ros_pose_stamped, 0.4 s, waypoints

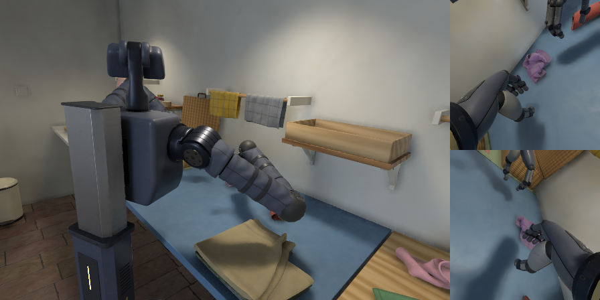R 462 -216 107, 15 -6 -99, 80 60 8, 52, tips 15 13 124, 21 81 126, 4 80 125, -13 81 122, -27 83 109. L 551 12 102, 10 -14 -98, -59 79 -18, 40, tips 15 -19 124, 21 -74 126, 4 -74 125, -12 -75 122, -28 -77 109. Base. Camera -561 -575 556, 88 38 -27, 41 -91 5
right_pose: {position: {x: 0.4618, y: -0.2165, z: 0.1071}, orientation: {x: 0.449, y: 0.890, z: 0.007, w: 0.080}}
right_gripper: {position: 0.0523}
right_thumb: {thumb_x: 0.0149, thumb_y: 0.0132, thumb_z: 0.1244}
right_index: {index_x: 0.0209, index_y: 0.0808, index_z: 0.1256}
right_middle: {middle_x: 0.0040, middle_y: 0.0803, middle_z: 0.1253}
right_ring: {ring_x: -0.0127, ring_y: 0.0810, ring_z: 0.1215}
right_little: {little_x: -0.0274, little_y: 0.0830, little_z: 0.1091}
left_pose: {position: {x: 0.5509, y: 0.0121, z: 0.1023}, orientation: {x: -0.316, y: 0.945, z: -0.084, w: 0.027}}
left_gripper: {position: 0.0400}
left_thumb: {thumb_x: 0.0151, thumb_y: -0.0192, thumb_z: 0.1242}
left_index: {index_x: 0.0207, index_y: -0.0741, index_z: 0.1257}
left_middle: {middle_x: 0.0041, middle_y: -0.0744, middle_z: 0.1250}
left_ring: {ring_x: -0.0123, ring_y: -0.0748, ring_z: 0.1218}
left_little: {little_x: -0.0277, little_y: -0.0767, little_z: 0.1090}
base: {forward: 0.0000, left: 0.0000, turn_left: 0.000}

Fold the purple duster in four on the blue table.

right_pose: {position: {x: 0.4617, y: -0.2155, z: 0.1081}, orientation: {x: 0.448, y: 0.890, z: 0.006, w: 0.081}}
right_gripper: {position: 0.0521}
right_thumb: {thumb_x: 0.0148, thumb_y: 0.0131, thumb_z: 0.1244}
right_index: {index_x: 0.0206, index_y: 0.0806, index_z: 0.1251}
right_middle: {middle_x: 0.0040, middle_y: 0.0806, middle_z: 0.1255}
right_little: {little_x: -0.0279, little_y: 0.0827, little_z: 0.1089}
left_pose: {position: {x: 0.5502, y: 0.0134, z: 0.1029}, orientation: {x: -0.316, y: 0.945, z: -0.085, w: 0.028}}
left_gripper: {position: 0.0403}
left_thumb: {thumb_x: 0.0152, thumb_y: -0.0189, thumb_z: 0.1242}
left_index: {index_x: 0.0207, index_y: -0.0742, index_z: 0.1256}
left_middle: {middle_x: 0.0041, middle_y: -0.0744, middle_z: 0.1249}
left_ring: {ring_x: -0.0123, ring_y: -0.0753, ring_z: 0.1221}
left_little: {little_x: -0.0276, little_y: -0.0768, little_z: 0.1089}
base: {forward: 0.0098, left: -0.0006, turn_left: -0.117}
